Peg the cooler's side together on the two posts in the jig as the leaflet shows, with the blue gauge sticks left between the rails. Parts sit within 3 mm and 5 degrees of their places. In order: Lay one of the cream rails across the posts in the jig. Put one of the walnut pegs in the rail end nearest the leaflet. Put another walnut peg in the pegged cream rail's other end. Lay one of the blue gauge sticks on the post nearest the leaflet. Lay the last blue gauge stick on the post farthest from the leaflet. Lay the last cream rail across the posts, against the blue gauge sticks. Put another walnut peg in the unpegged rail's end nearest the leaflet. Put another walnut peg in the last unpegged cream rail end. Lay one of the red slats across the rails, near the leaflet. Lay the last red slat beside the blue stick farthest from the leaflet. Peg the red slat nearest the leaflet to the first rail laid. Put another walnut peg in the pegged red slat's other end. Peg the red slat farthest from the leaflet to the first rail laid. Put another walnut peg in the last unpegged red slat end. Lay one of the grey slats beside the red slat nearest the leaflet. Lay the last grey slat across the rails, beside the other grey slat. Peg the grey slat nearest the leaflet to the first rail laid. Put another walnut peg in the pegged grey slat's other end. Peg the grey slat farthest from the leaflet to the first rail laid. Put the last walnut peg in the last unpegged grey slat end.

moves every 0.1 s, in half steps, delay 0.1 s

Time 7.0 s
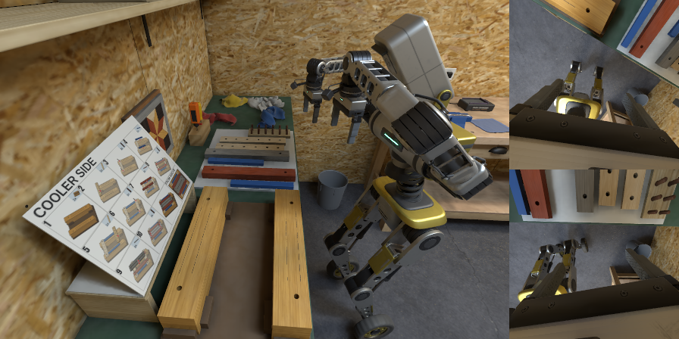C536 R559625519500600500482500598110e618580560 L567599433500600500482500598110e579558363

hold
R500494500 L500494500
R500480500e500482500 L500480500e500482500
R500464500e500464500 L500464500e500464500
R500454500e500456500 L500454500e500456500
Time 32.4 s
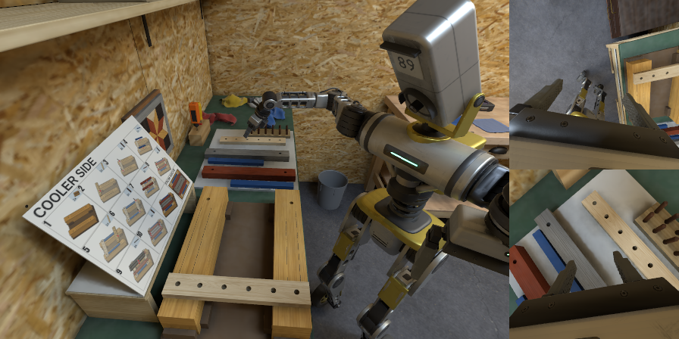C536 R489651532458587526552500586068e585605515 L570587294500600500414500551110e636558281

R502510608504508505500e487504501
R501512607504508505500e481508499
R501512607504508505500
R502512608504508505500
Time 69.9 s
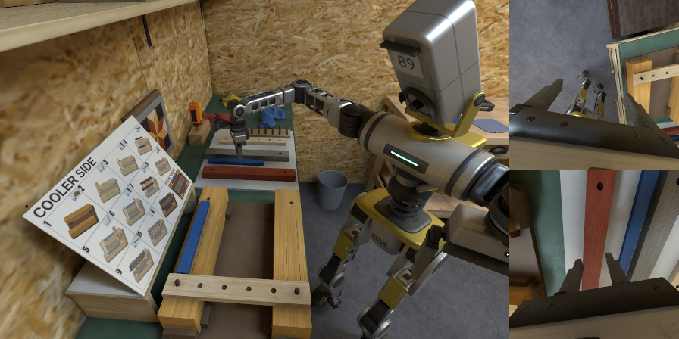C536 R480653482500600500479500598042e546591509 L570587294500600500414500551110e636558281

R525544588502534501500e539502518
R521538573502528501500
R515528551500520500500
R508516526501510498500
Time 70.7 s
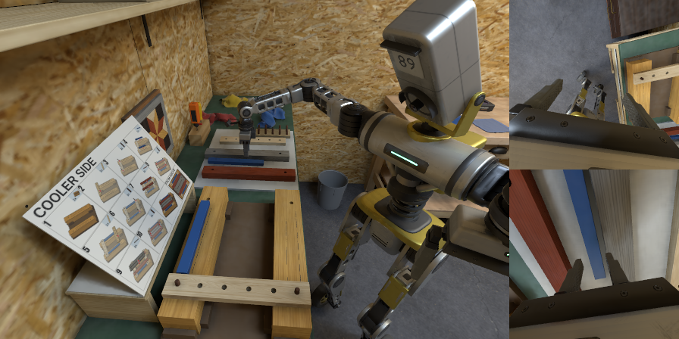C536 R486663503500600500509500600042e556591513 L570587294500600500414500551110e636558281

hold
R500500500
hold
R501504498
R504520498
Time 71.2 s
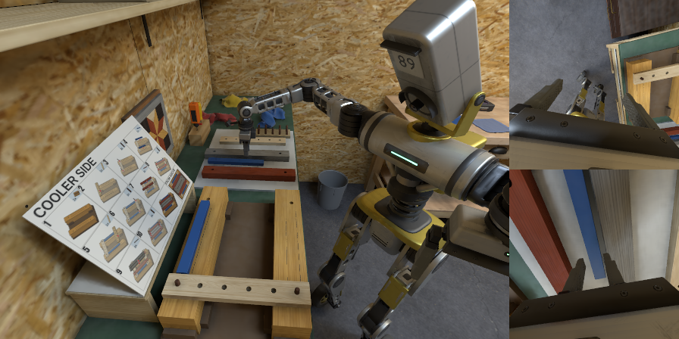C536 R486663503500600500509500600034e556591513 L570587294500600500414500551110e636558281

R505538496
R504544498
R503542500
R500536500
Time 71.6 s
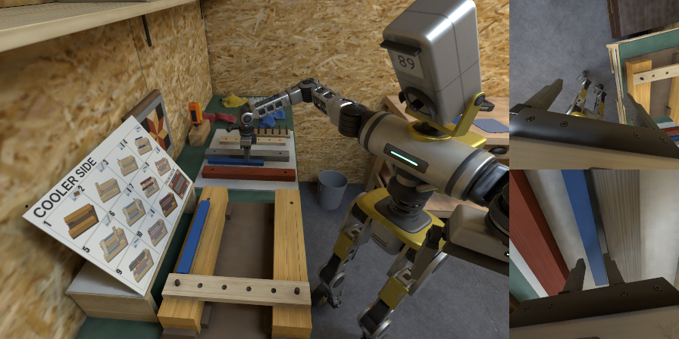C536 R487671503500600500509500600034e554591513 L570587294500600500414500551110e636558281

R500530500
R500518500
hold
R500500500
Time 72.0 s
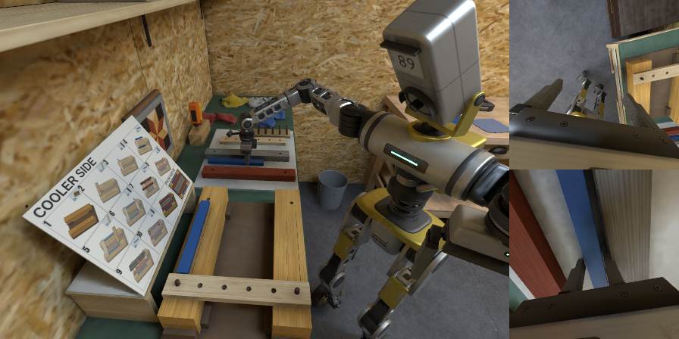C536 R487676503500600500509500600034e552592512 L570587294500600500414500551110e636558281

hold
hold
hold
R500500500500500500481
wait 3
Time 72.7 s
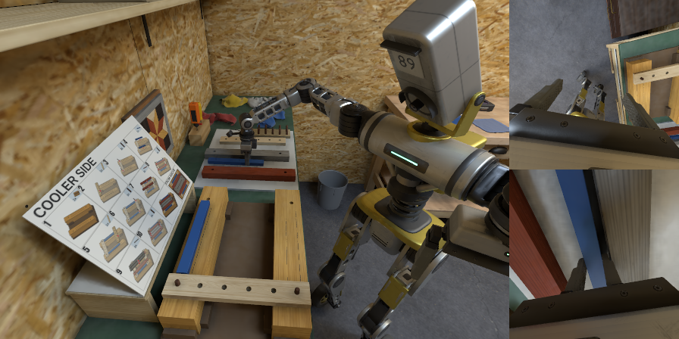C536 R487676503500600500509500600029e552592512 L570587294500600500414500551110e636558281

R500488500
R500466500
R505442486500496500500
R512426464500486500500
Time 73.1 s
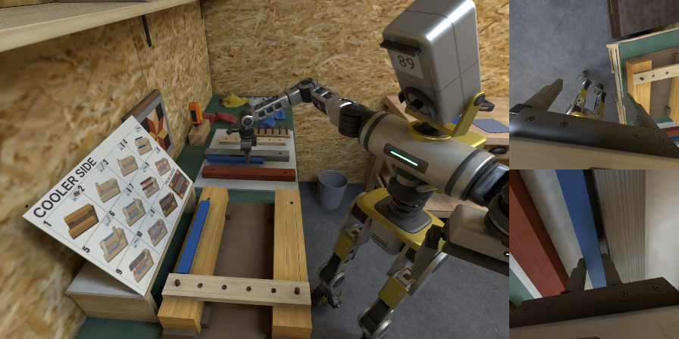C536 R487672502500600500509500600029e553591512 L570587294500600500414500551110e636558281

R520428438500476500500e526502509
R529446417500468500500
R532460405500464500500
R533466400500462500500
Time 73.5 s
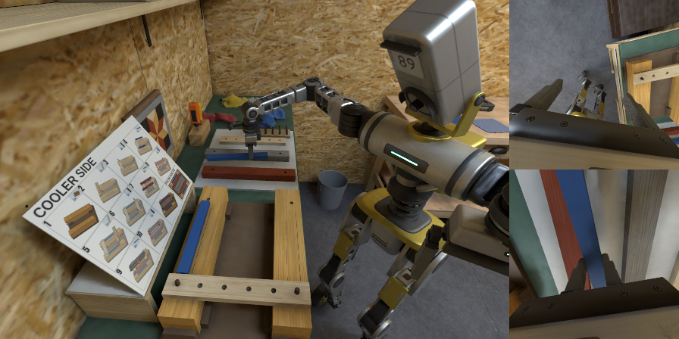C536 R492658488500600500489500599029e558591514 L570587294501600500414501551110e636558281

R532466399498462499500
R532466399498462499500
R533468400498462499500
R533470400500462500500
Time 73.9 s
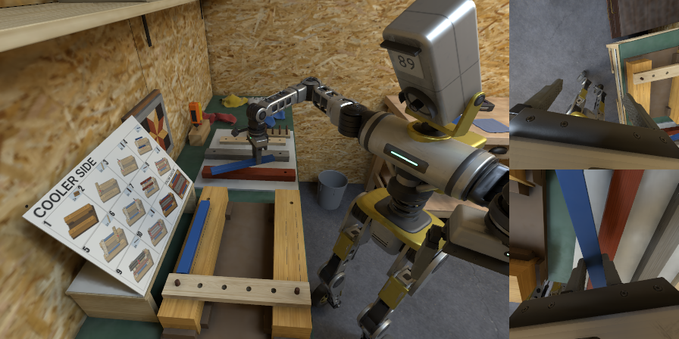C536 R499651466500600500462500592029e555590513 L570587294500600500414501551110e636558281

R533470400500462500500
R533472400498462499500
R532474402498462499500
R532476402500462500500
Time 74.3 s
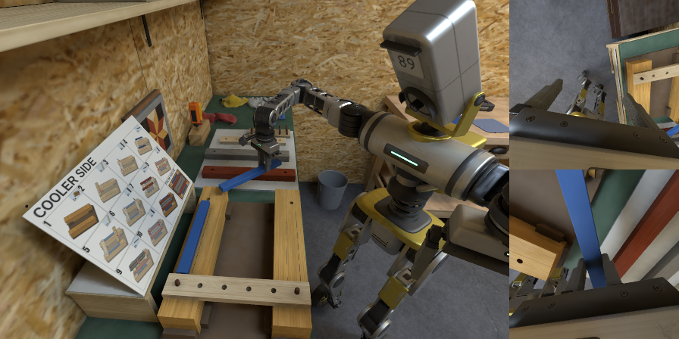C536 R505645447500600500440500580029e544591508 L570587294500600500414501551110e636558281

R533476400500462500500
R533480400498462499500e421496432 Le500500500
R532482402498462499500
R532484402500462500500
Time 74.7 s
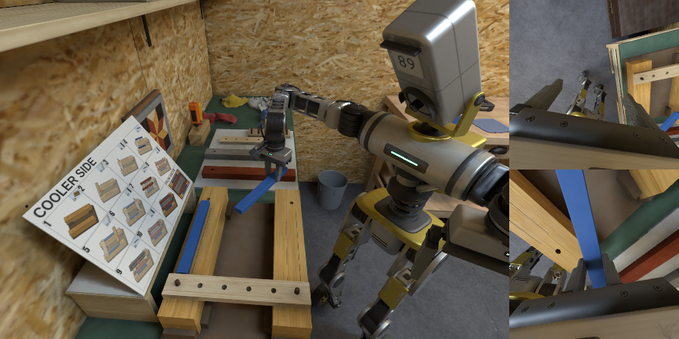C536 R513640423500600500417500556029e527592496 L570587294500600500414501551110e636558281

R533490400500462500500
R533494400498462499500
R532500402498464499500
R532508402497464500500e461496394
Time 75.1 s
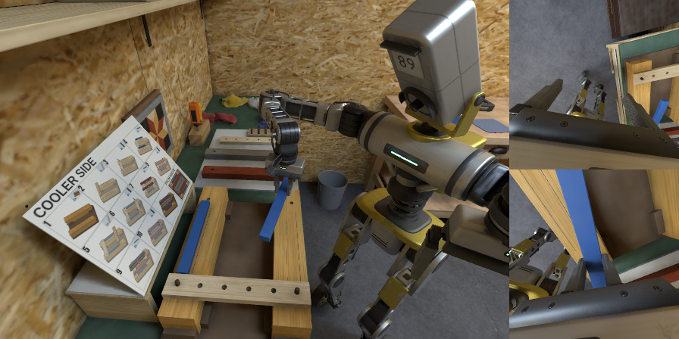C536 R520638402500600501405500531029e512590475 L570587294500600500414501551110e636558281

R528512414497466500500e473496408
R523510435497474500500
R514508461500484500500 L500500500
hold
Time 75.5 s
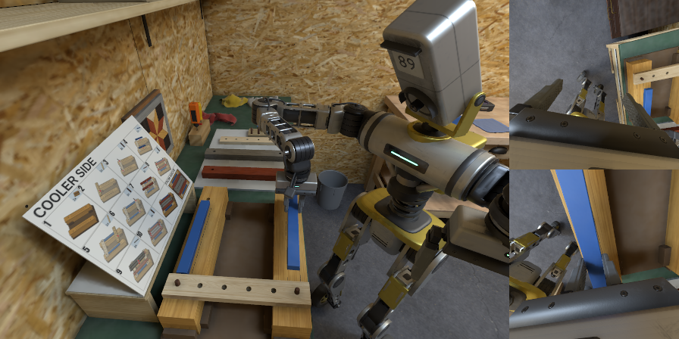C536 R526640385500600500400500509029e505590455 L570587294500600500414500551110e636558281

R500500497
hold
hold
hold
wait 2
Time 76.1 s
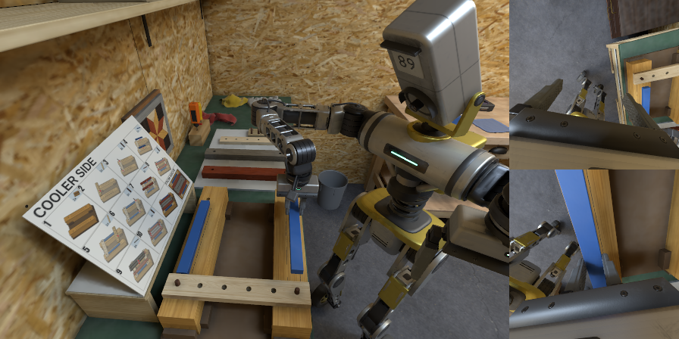C536 R526640384500600501400500508029e504590452 L570587294500600500414500551110e636558281

R499500502
hold
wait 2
R501516506
R503532510
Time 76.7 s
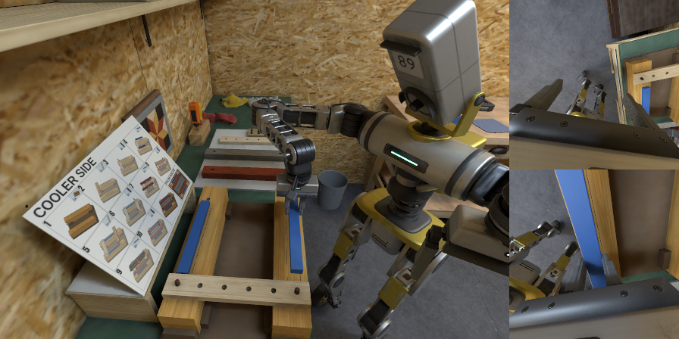C536 R526640384500600501400500508029e505590453 L570587294500600500414500551110e636558281

R503538510497500500500
R501534506
R500528500
R499524494
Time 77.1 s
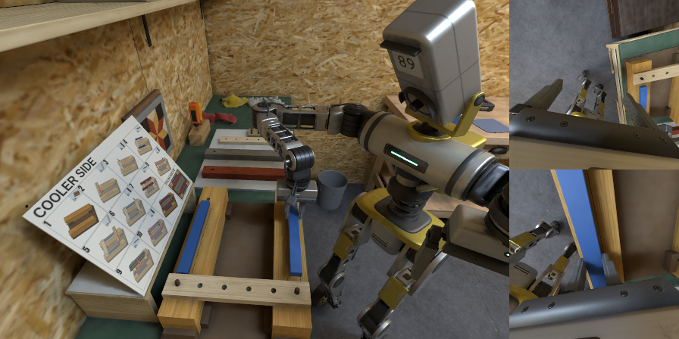C536 R526647386500600500400500508029e505594455 L570587294500600500414500551110e636558281

R499522492
R499520492
R501510496500500500500
R501502498
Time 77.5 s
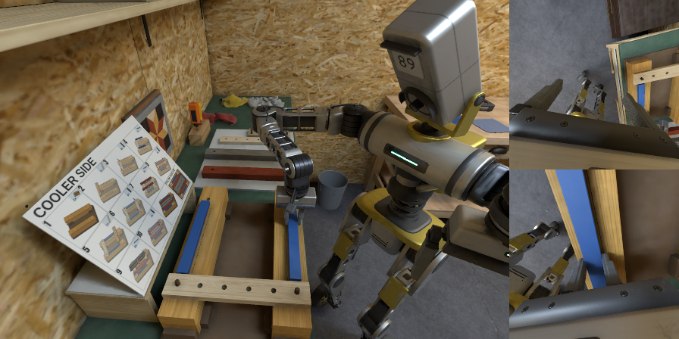C536 R526653385500600500400500508029e505597454 L570587294500600500414500551110e636558281

hold
hold
R500500500500500500539
hold
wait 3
